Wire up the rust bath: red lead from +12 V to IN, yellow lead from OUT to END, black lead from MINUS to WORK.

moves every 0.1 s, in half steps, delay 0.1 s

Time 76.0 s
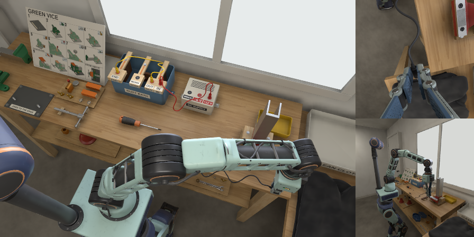C560 R576722307507600498531500595011e486631298

hold
hold
hold
R498498501500502500500
R495492507503504500500
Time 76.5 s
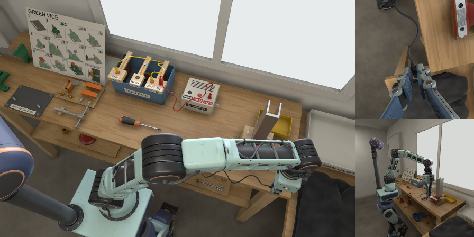C560 R576722306507600498531500595011e486631298

R487482516510508502500
R478466531517516505500
R476452543525524505500
R475442554533530506500
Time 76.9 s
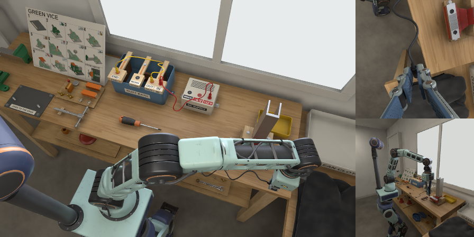C560 R573718310505600504537494593011e483629298

R474442560540534508500
R475448564543536509500
R473456571544538510500
R468468578543536511500
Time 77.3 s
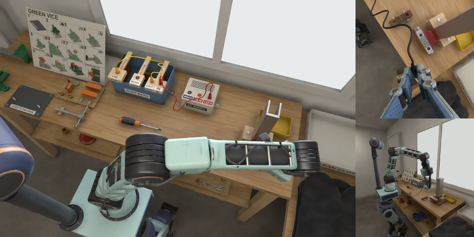C560 R568706323505595531559473576011e477626296

R460476584543532514500
R451488592540528514500
R442498596537524517500
R436506599532520517500
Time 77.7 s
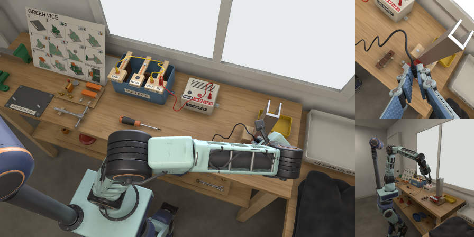C560 R557701344508580560580459544011e466621298

R435512597528514518500
R432518597524510519500
R431522595521508519500
R429526594518506519500
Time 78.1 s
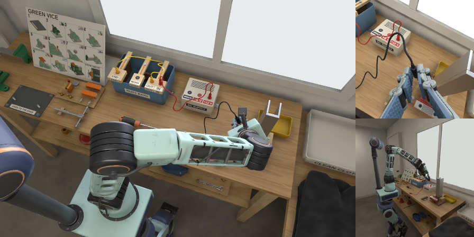C560 R545703362505569572588463529011e461620300

R431528590515506519500
R431532593515504521500
R436532589514504520500
R435538592512502521500
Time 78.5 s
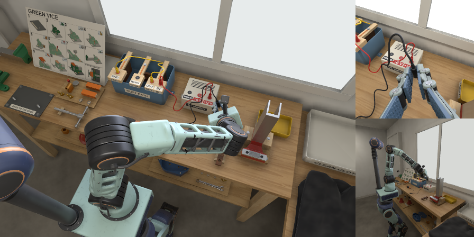C560 R530709383499560580594473520011e460620303

R437540590511502520500
R441544589509502521500
R443548588511502522500e567526512
R452554583509502521500e579534515
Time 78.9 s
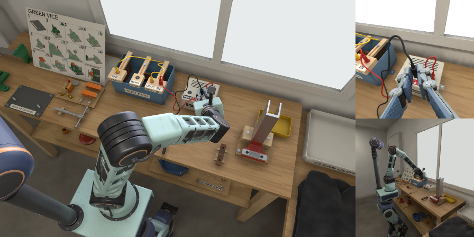C560 R516718403492552585598487517011e468622306

R463556569507502518500
R475552551506500513500
R484548534504500507500
R495536517501502504500
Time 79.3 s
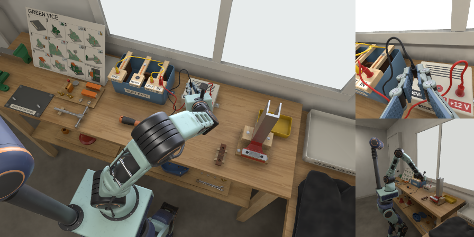C560 R508729418486545588599500516011e485630310

R499522506
R500512500
hold
hold
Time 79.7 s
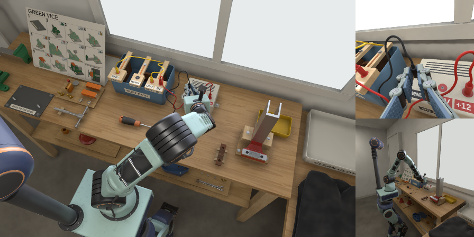C560 R507735421486545588599502515011e490634312

hold
R503506500
R506512501
R506514501
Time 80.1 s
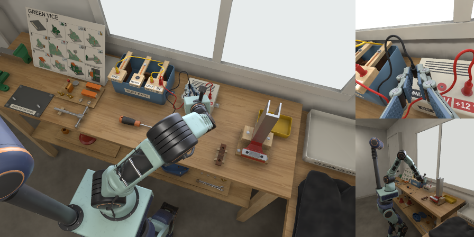C560 R507736421486545588599502515011e491634312

R506514501
hold
hold
R500500500
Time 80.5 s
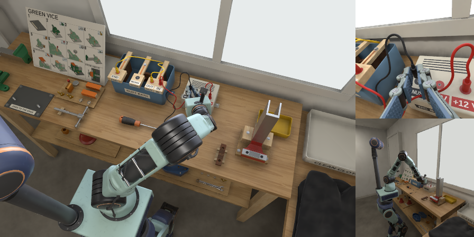C560 R508738421486545588599502515011e493636312

hold
hold
R498504501
R498508504
R498512504
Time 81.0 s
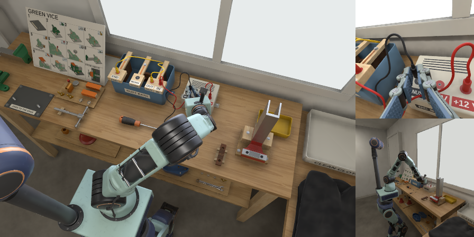C560 R508739421486545588599502515011e493636312

R501512502
R500510500
R500510500
R500512500
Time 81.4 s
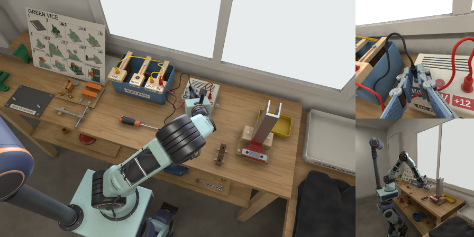C560 R508741421486545588599502515011e495638313

R500514500
R500514500
R500514500
R500518500
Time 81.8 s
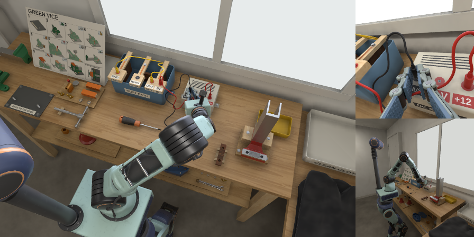C560 R508743421486544589599501515011e497639313

R500520500
R500522500
R500524500e514514499
R500528500
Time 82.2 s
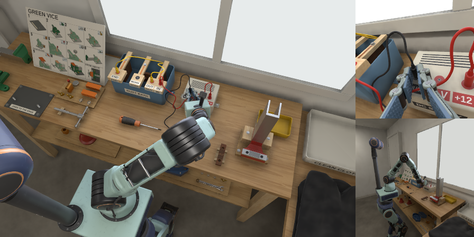C560 R508744421486542589599501515011e499641314

R500532500493500501500
R501502504500500500500
hold
R502498506497500500500
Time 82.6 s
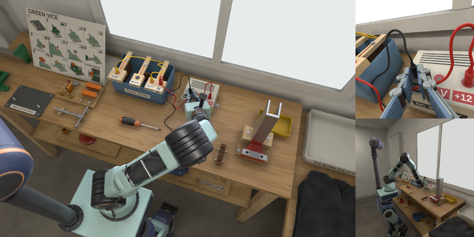C560 R508745421486541590599501515011e500642312

hold
R501498504
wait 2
R501496504
R501494504
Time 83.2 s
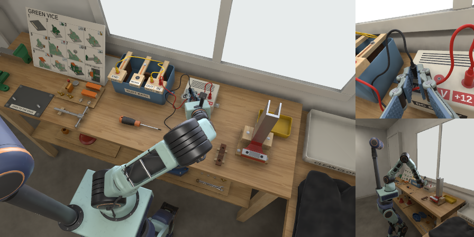C560 R508745421486543589599501515011e499642313

hold
hold
R500500500500500500500
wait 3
R500500500500500500519
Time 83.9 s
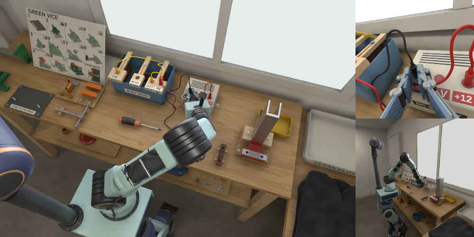C560 R508745421486543589599501515011e499641313

hold
hold
hold
R500498500
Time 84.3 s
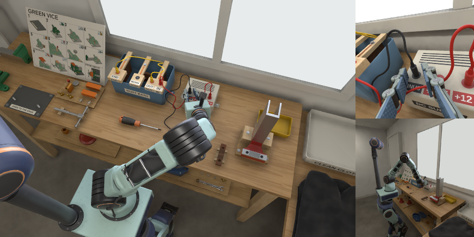C560 R508745421486543589599501515030e499641313

R502492496
R504484489503500500500
R506474472
R506468457498500501500
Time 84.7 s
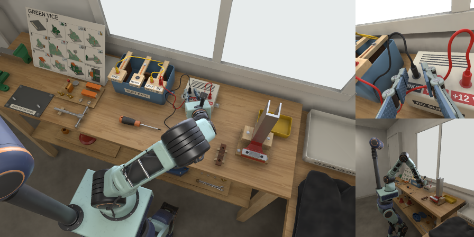C560 R509742419486542590599501515030e498640312

R507472442491498502500
R505482437484496503500
R502502439474494503500
R494522445464494506503
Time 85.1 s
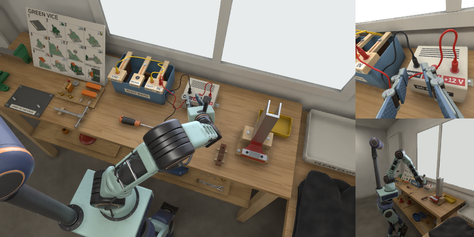C560 R510737406484549585599504516030e489632307

R488536453457492507500
R484542459451492506500
R478542464448494506500
R472540466447496505500
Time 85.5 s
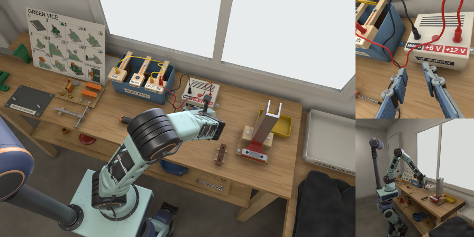C560 R507745397477573565597515519033e480628311

R468536464448500503500
R468530464449502501500
R466522461446504500500
R461518459445508499500
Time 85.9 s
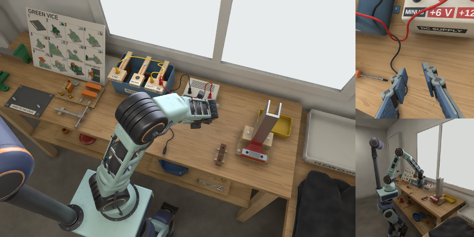C560 R500752389475591533597523511033e474626320

R460514458444512494500
R459508456444512491500
R458506454441514488500
R459506456443516487500
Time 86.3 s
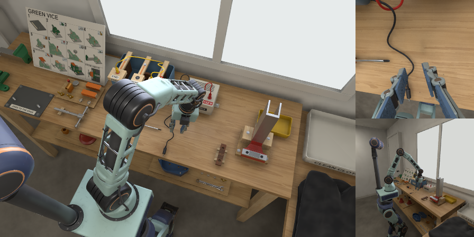C560 R491754379480598495598519493033e466626330

R462504464449514485500
R468504470455512485500
R475502479467508488500
R484502487481506492500
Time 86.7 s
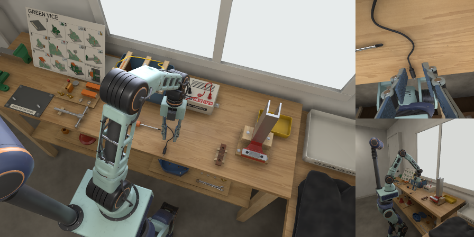C560 R484755372489592462598504479033e462629341

hold
R496502498497500500500
hold
hold
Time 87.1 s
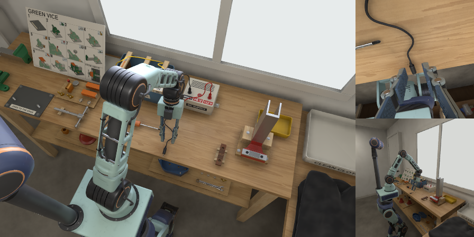C560 R482755370490590457597500478033e461631344

hold
hold
R494504492498500501500
R488508482
R481518474497500503500
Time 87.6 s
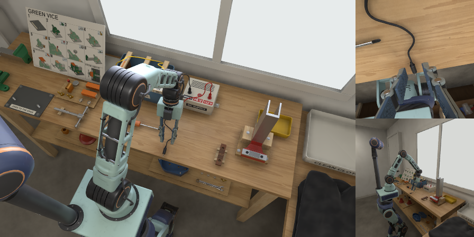C560 R481756369490589456597500478033e461631345

R480526470
R488528479
R496522488497500500500
R499512496
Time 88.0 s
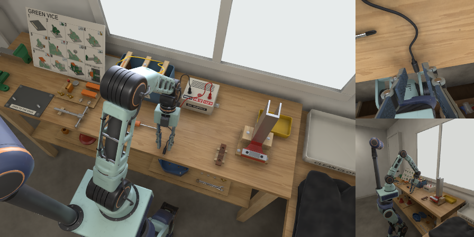C560 R478761364489589455597501478033e461631345

R499504498500500500500
hold
hold
R501500502
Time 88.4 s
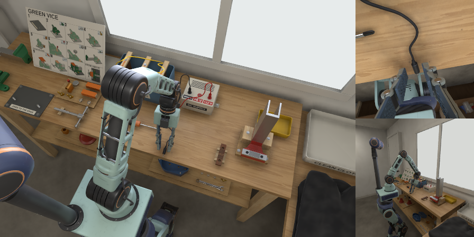C560 R478762364489588454597501478033e461632346

R503504500
R502510499
R502512499
R502512499
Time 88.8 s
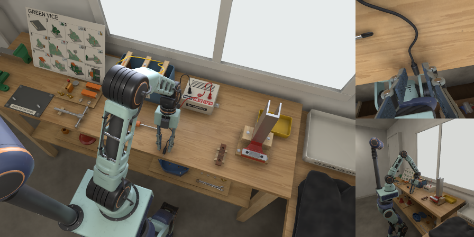C560 R478763364489588454597501478033e462632347

R502512499
R500510497
R500500500
hold
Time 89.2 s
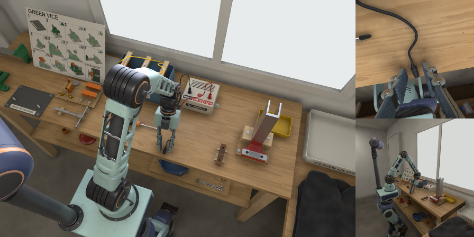C560 R479765364489588454597500478033e462633348

hold
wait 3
R499500498500500500466
hold
hold
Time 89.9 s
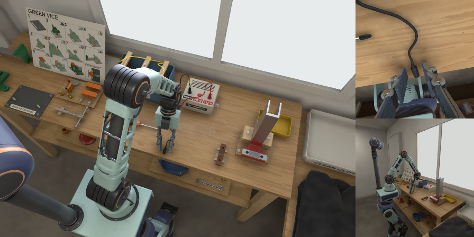C560 R479765363489588454597500478026e462633347

hold
hold
hold
hold
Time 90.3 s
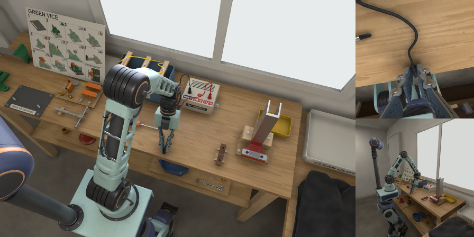C560 R479765363489588454597500478012e462633347

hold
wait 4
R500490500500500497500
R500476503502502496500
R496452508504504489500
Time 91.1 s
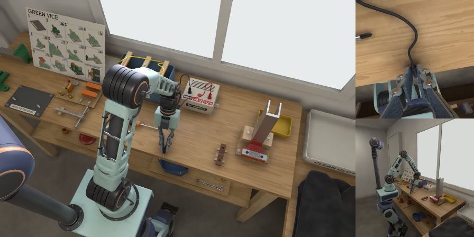C560 R479763364490589455597499478011e462632347

R495430517508508481500
R490412529516514469500
R485400538522518461500
R481404549528518459500
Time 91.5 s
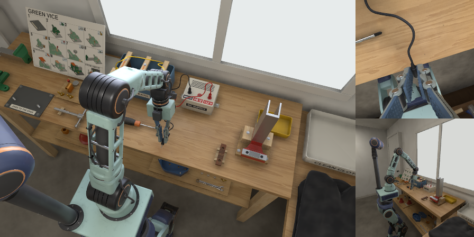C560 R477747368503593464594485469011e452624335

R475410561534520457500
R469424569538518458500
R461436578542514460500
R453446588548512464500
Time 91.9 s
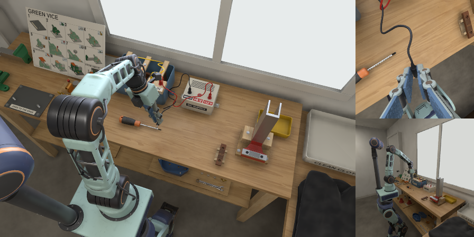C560 R471728382530594487581467451011e441618317

R445454591550510470500
R441460595549508475500
R435466597550506480500
R433474598550502482500
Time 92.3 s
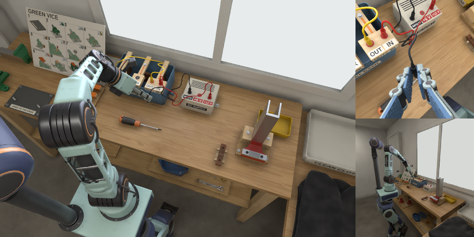C560 R457718404552583520569473432011e437618314

R436480596550500482500
R448490591549500484500
R456498588547500485500
R471506575543498486500
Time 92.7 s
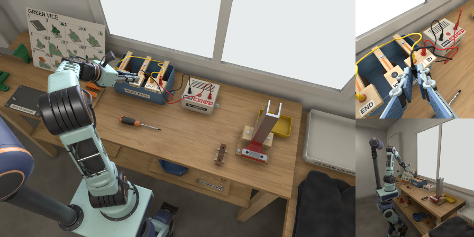C560 R446715422561566543566488426011e434619323

R487512560535498487500
R499514540525500490500
R505512525515500493500
R505506509507500496500
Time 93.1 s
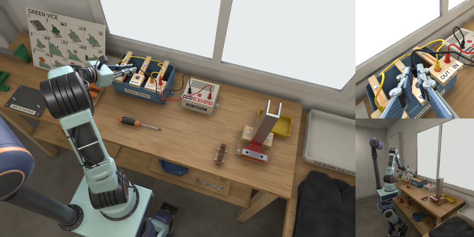C560 R443717434566548558566499425011e429624337

hold
hold
hold
hold
hold
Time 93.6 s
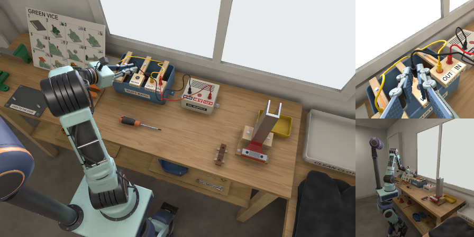C560 R443718434566548558566500425011e429624337

R501508502
R501518502
R503530503
R503538503
R501532502
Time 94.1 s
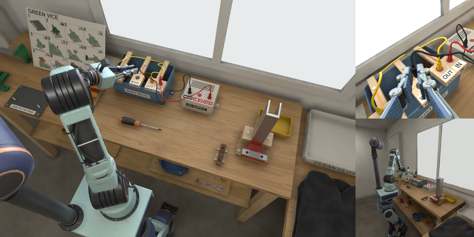C560 R444722435566547558566500425011e428626341

R500522500
R500510500
hold
hold
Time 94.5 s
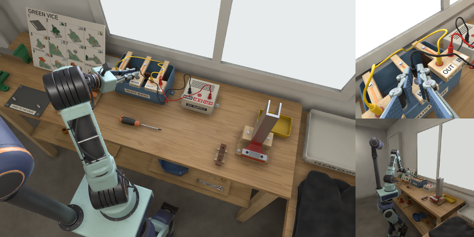C560 R444726435566547558566500425011e427628343

hold
hold
R501502502
R501506502
R500510500
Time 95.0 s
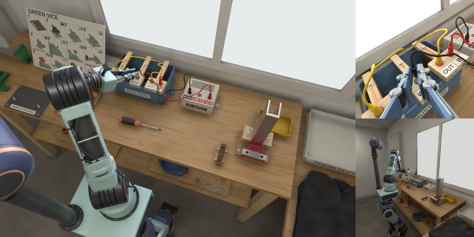C560 R444726435566548558566500425011e427628343

R500512500
R500512500
R500512500
R500514500
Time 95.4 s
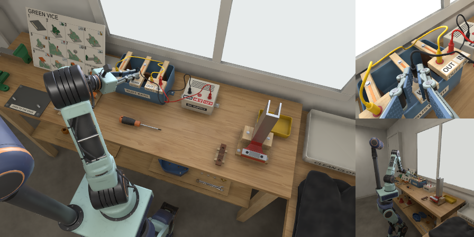C560 R444728435566547558566500425011e427628345

R500514500
R500518500
R502520499
R502520499
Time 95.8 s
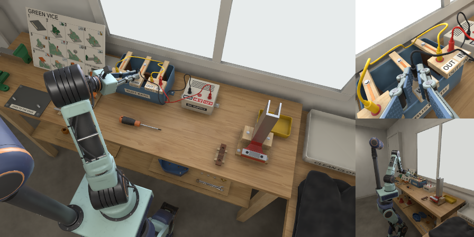C560 R444730435566547558566500425011e426629347

R502524499
R500528500
R501532502
R503534500
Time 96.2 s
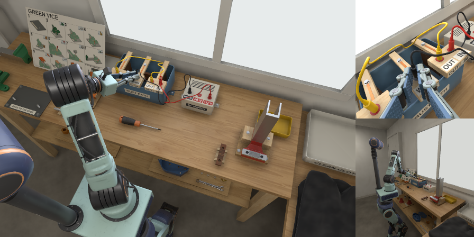C560 R444731435567545559566501425011e426630348

R500502503498500501500
R501502502497500503500
hold
hold
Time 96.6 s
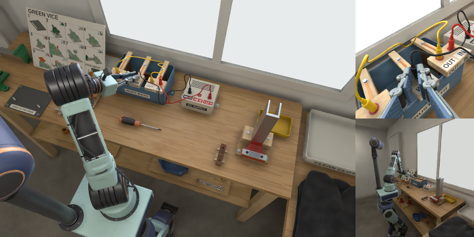C560 R444732435567545559566500425011e425631348

hold
hold
R502500499497498503500
hold
hold
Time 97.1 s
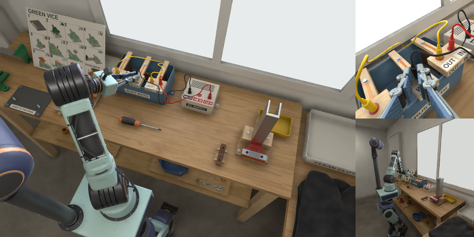C560 R444732435566546559566500425011e426630347

R500500500499502498519
hold
hold
hold
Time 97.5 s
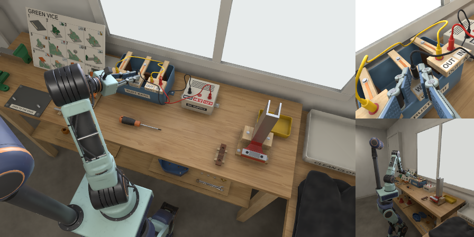C560 R444732435566547558566500425023e426630347

hold
R493496495
R487490487500500500505
R473480476
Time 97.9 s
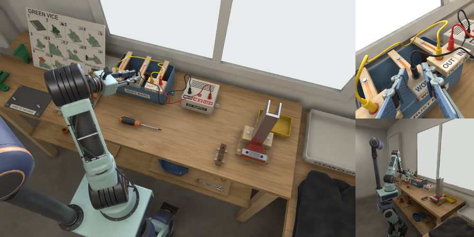C560 R444731435566547558566500425031e426630347

R458470464500500500511
R442462452
R429452444
R419448442
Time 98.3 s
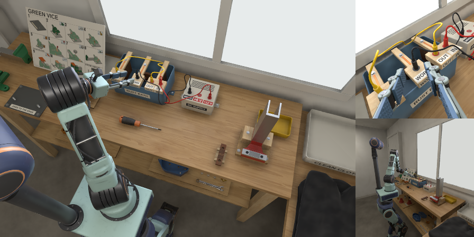C560 R433724426566547559566500425042e424625338

R415446443
R421450448
R432456455
R451468468
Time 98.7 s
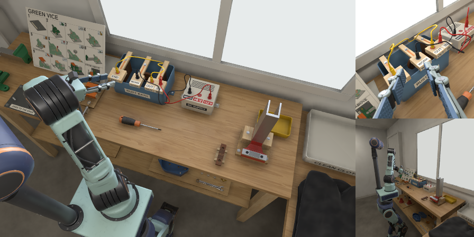C560 R417714415566547558566500425042e422623331

R471482480
R486492493500500500500
hold
R500500500
